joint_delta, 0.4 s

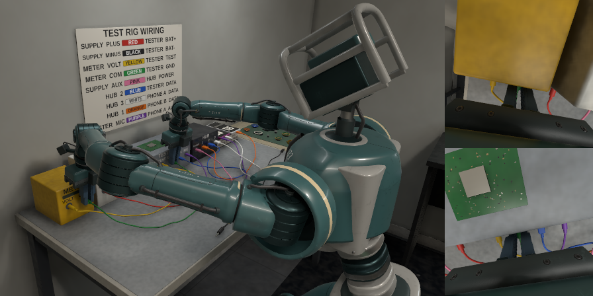R joints 92 12 -88 51 -96 85 -141, 641 -103 60, 18 1 -98, 0 -100 -1, 9. L joints 102 30 -111 59 -78 74 -153, 638 254 60, 18 -1 -98, 0 -100 1, 9. Torso joints 267. Base. Camera -198 774 611, 54 -75 -38, -80 -60 4

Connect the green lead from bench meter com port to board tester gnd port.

R500501500501500500499491 L503504500507499501503515
